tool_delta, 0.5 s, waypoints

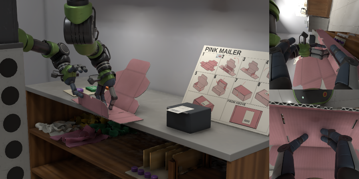R -119 457 1775, 0 100 0, -65 0 76, 33, tips 0 -25 144, 12 25 146, -12 25 146. L -226 369 1809, 57 17 -80, -11 98 14, 96, tips 0 55 146, 12 -58 147, -12 -58 147. Base. Camera 476, 0 21 98, 100 0 0

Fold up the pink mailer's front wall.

R503498507500501500505t500497501i500502501m500502501 L543534450497500501504t500504499i500500500m500500500 B500500500
